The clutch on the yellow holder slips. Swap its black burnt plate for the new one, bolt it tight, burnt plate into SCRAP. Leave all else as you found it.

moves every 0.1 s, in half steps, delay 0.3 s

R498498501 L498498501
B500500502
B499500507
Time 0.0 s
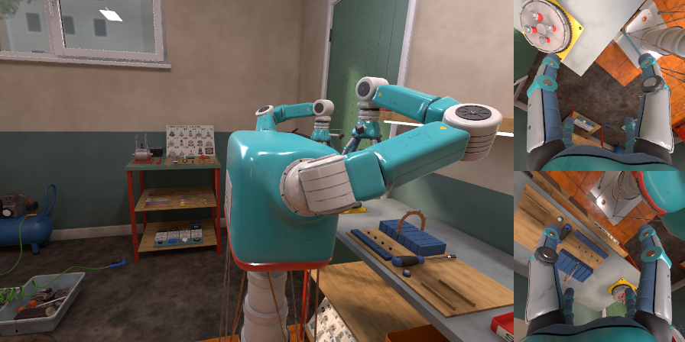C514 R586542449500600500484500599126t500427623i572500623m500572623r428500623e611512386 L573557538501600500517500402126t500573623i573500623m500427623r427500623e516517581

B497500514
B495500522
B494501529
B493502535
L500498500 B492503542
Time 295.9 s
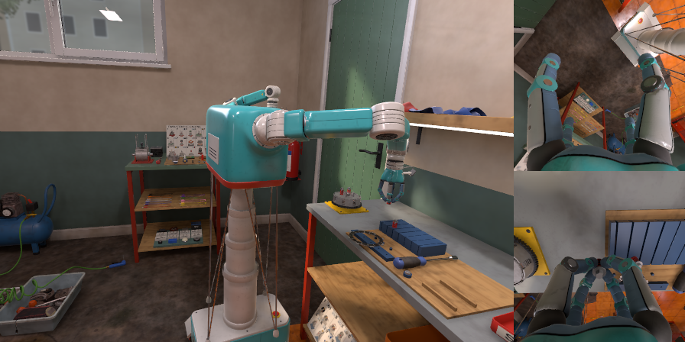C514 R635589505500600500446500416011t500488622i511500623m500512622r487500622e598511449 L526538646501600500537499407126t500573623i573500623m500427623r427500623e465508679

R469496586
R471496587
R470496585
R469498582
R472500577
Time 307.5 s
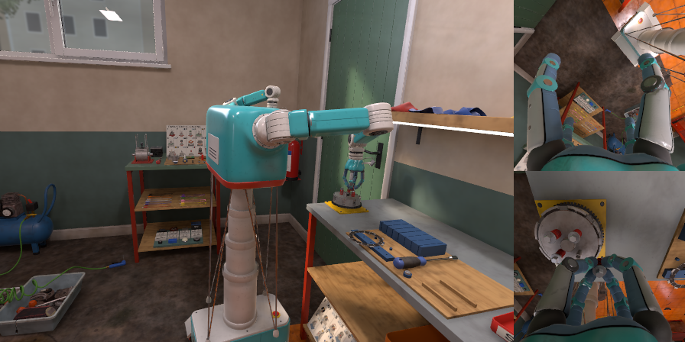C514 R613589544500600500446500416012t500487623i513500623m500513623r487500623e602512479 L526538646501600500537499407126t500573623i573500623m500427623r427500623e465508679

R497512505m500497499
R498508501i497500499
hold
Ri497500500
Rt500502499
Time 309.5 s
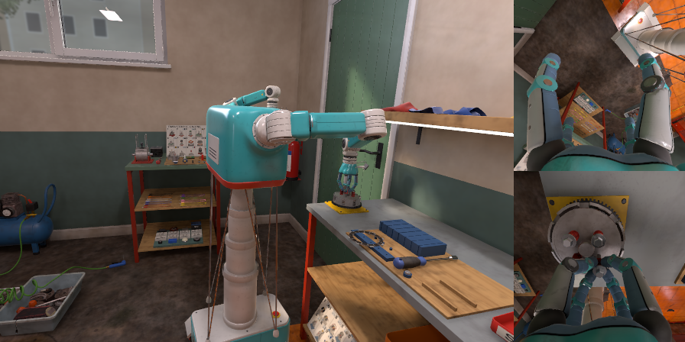C514 R611595550500600500446500416012t500487623i513500623m500513623r487500623e602516483 L526538646501600500537499407126t500573623i573500623m500427623r427500623e465508679

Rt500501500i497500499r504500499
Rt500503498i493500497m500493496r508500496
R498500501t500504498i492500497m500491496r509500496
R498506501m500492496
R498508501
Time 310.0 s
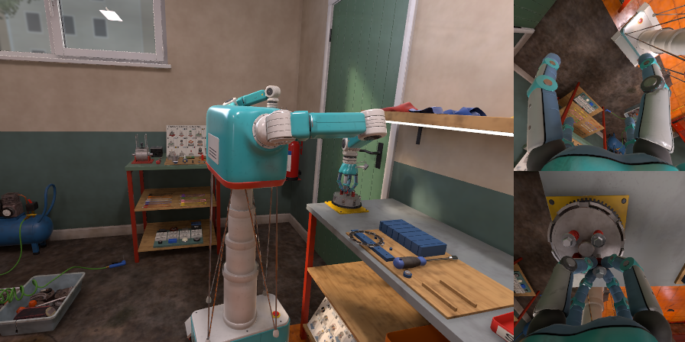C514 R611595550500600500446500416012t500487622i513500623m500513623r487500623e602516483 L526538646501600500537499407126t500573623i573500623m500427623r427500623e465508679

R498506501
R498506501
R500506500
R500504500
R498504499
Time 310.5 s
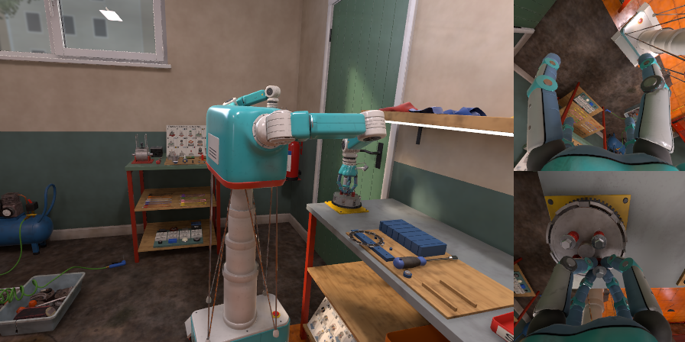C514 R611598550500600500446500416011t500487622i512500623m500512623r488500623e602518484 L526538646501600500537499407126t500573623i573500623m500427623r427500623e465508679

R498502499
hold
hold
hold
Rt500502499i496500498m500496498r504500498
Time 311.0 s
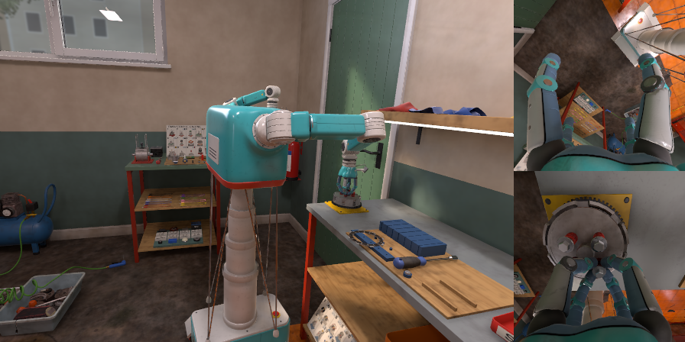C514 R611599550500600500446500416011t500487622i512500623m500512623r488500623e602518484 L526538646501600500537499407126t500573623i573500623m500427623r427500623e465508679

Rt500501500i499500500m500499500r501500500
Rt500499500i501500500m500501500r499500500
Rt500497500i503500500m500503500r497500500
Rt500496500i504500500m500504500r496500500
Rt500493500i508500500m500507500r492500500
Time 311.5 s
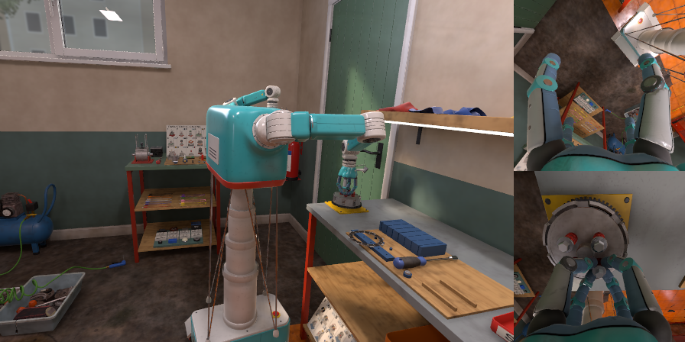C514 R611599550500600500446500416012t500487622i513500623m500513623r487500623e602518484 L526538646501600500537499407126t500573623i573500623m500427623r427500623e465508679

Rt500493501m500507500
Rt500492501
Rt500494501
Rt500495501
hold
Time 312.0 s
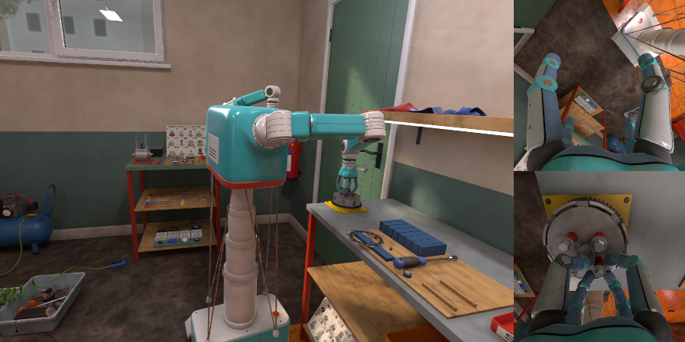C514 R611599550500600500446500416026t500480622i520500623m500520623r480500623e602518484 L526538646501600500537499407126t500573623i573500623m500427623r427500623e465508679

hold
R500492500t500498501
R500484500
R498478501t500502500
R498476499t500503500
R499476498t500503500
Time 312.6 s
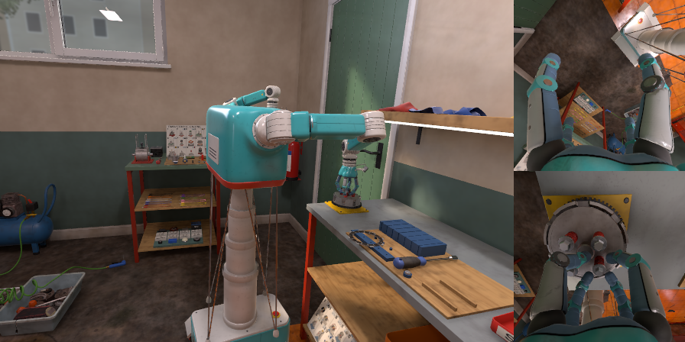C514 R611598550500600500446500416033t500474624i522500623m500521623r478500623e602517484 L526538646501600500537499407126t500573623i573500623m500427623r427500623e465508679

R500478500t500502500
R498486501
hold
hold
hold
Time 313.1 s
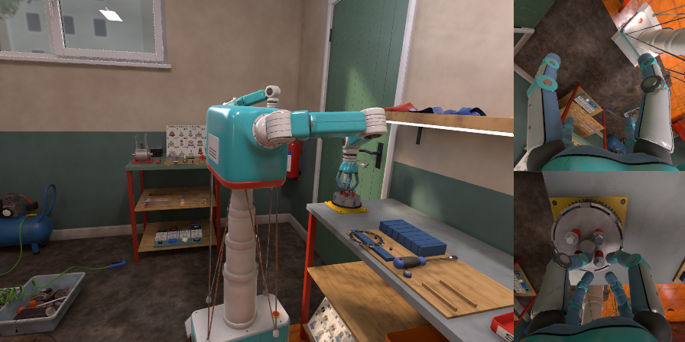C514 R611593550500600500446500416030t500478623i522500623m500521623r478500623e602515483 L526538646501600500537499407126t500573623i573500623m500427623r427500623e465508679

R501496502500474500500t500506500i495500500m500496500r506500500
R504494505500446500500
R505494509500424500500t500506500i495500500m500496500r506500500
R505496511500410500500t500502499r502500499
R507498510500402500500t500504498i494500497m500494498r507500497
R505498511500400500500t500501500i498500500m500497500r501500500
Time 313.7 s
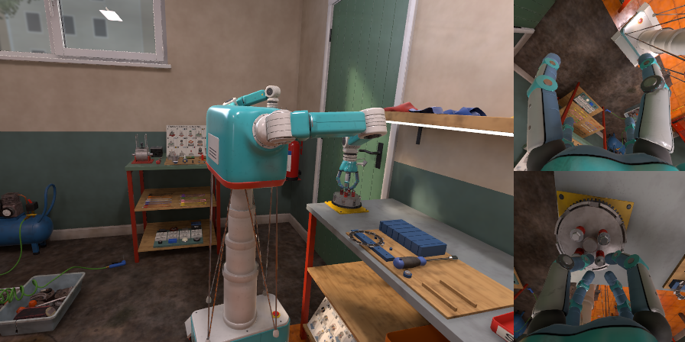C514 R612592551500600500470500404022t500483623i518500623m500519623r483500624e602515484 L526538646501600500537499407126t500573623i573500623m500427623r427500623e465508679

R505496511500398500500t500503499i496500498m500497498r504500498
R507496510500398500500t500504498i494500497m500495497r506500497
R508498512500398500500t500499501i501500501m500500501r499500501
R506498513500398500500e497504511
R505498511500398500500e497500511
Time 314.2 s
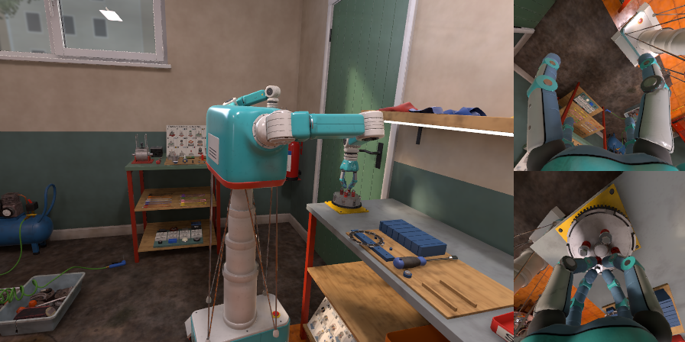C514 R614592554500600500560500420013t500487622i513500622m500514622r487500622e601518487 L526538646501600500537499407126t500573623i573500623m500427623r427500623e465508679

R507496510500400500500m500501501
R507498510500398500500
R507498510500398500500r499500500
R505496511500398500500
R506498513500400500500
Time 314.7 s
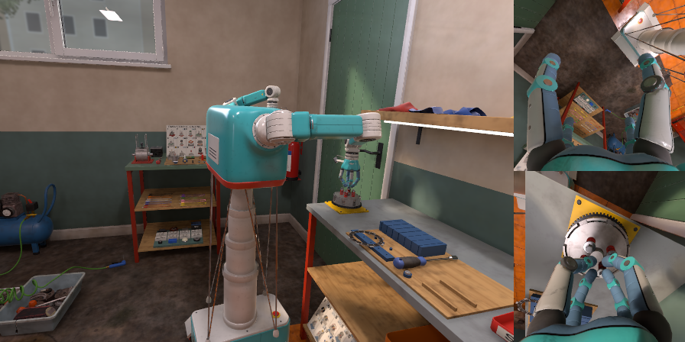C514 R616592558500600500600500504015t500486623i514500623m500515623r486500623e601520490 L526538646501600500537499407126t500573623i573500623m500427623r427500623e465508679

R505502511500410500500
R504506507500424500500
R504510505500448500500
R501512504500468500500
R500508500500486500500
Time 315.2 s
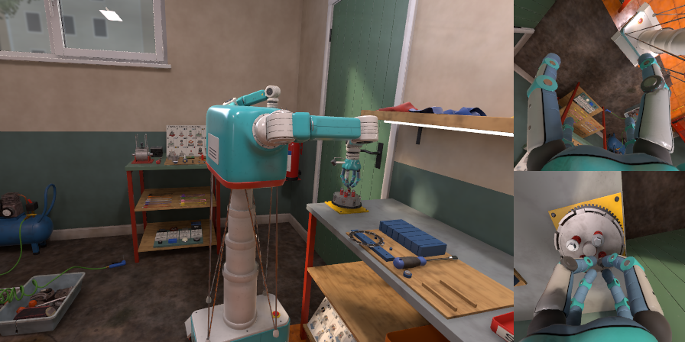C514 R618593561500600500559500581016t500486624i515500623m500515623r485500623e600522494 L526538646501600500537499407126t500573623i573500623m500427623r427500623e465508679

hold
hold
hold
R498500501t500504498i495500498m500495498r505500498
R498504501502508499500t500514492i480500489m500480489r520500489
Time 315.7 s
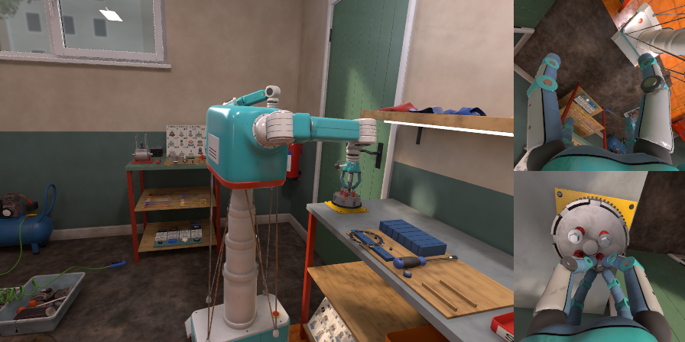C514 R618596561500600500540501591016t500486624i515500623m500515623r485500623e599524494 L526538646501600500537499407126t500573623i573500623m500427623r427500623e465508679

R498504499500546500500t500504499i495500498m500494498r505500498
R499502498500586500500t500503499i494500497m500494497r505500497
R499502498500606500500t500504498i492500496m500492496r507500496
R499502498500610500500t500505497i491500495m500491495r508500496
R499502498498610501500t500506497i490500495m500490495r509500495
R499502498498610501500i489500494m500489494r511500495
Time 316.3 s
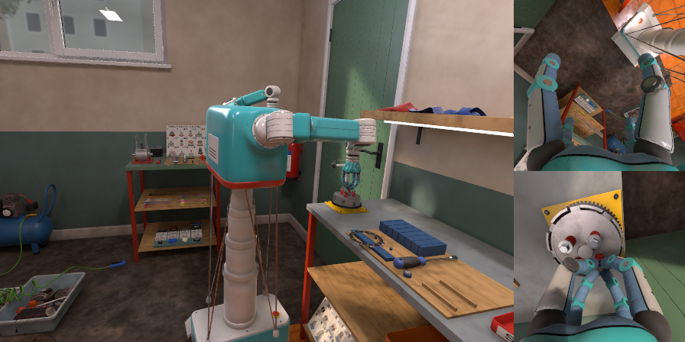C514 R618596562500600500582500557008t500490622i511500622m500511622r489500621e599524494 L525538646501600500537499407126t500573623i573500623m500427623r427500623e465508679

R499502498500610500500t500507496i487500493m500487493r512500494e499490504
R499502496500610500500t500508495i486500492m500486492r513500492
R499502498500610500500t500509495i485500491m500485491r514500492
R499502498500610500500t500509494i484500490m500484490r515500490
R499502498500608500500t500510494i483500489m500483489r516500490
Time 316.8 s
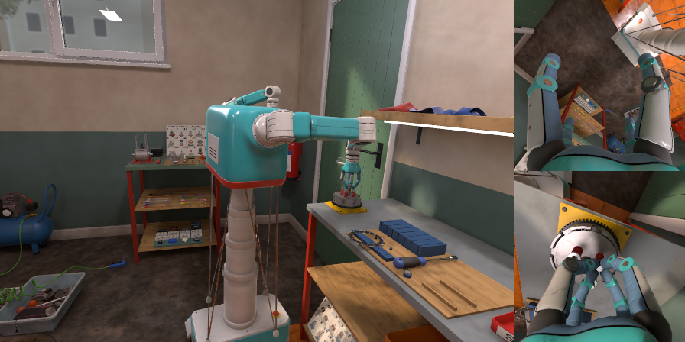C514 R618596561500600500591500459007t500490621i511500622m500511622r489500622e599522495 L525538646501600500537499407126t500573623i573500623m500427623r427500623e465507679

R499502498500610500500t500511493i481500488m500481488r518500489
R499502498498610501500
R499502498498610501500t500512492i479500486m500479486r520500487
R499502498500610500500t500513492i478500485m500478485r521500486
R499502496500610500500t500514491i477500484m500477484r522500485
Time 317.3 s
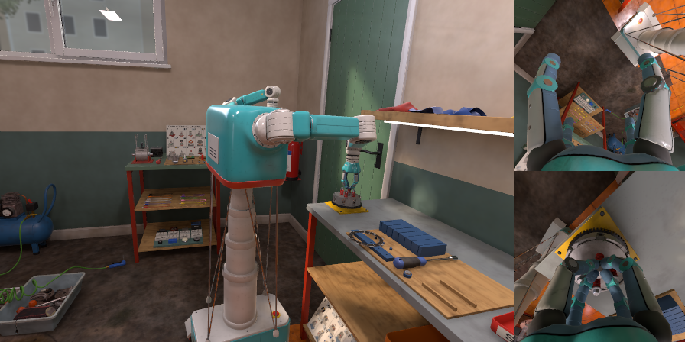C514 R618596562500600500511500401007t500491621i511500622m500511622r489500622e599521496 L525538646501600500537499407126t500573623i573500623m500427623r427500623e465507679

R499502496500610500500i476500484r523500484
R499502498499610498500t500515490i475500482m500475482r524500483
R499502498499610498500t500516489i474500481m500474481r525500482
R499502498500610500500t500517489i473500480m500473480r526500481
R499502496500610500500t500517488i472500479m500472479r527500479
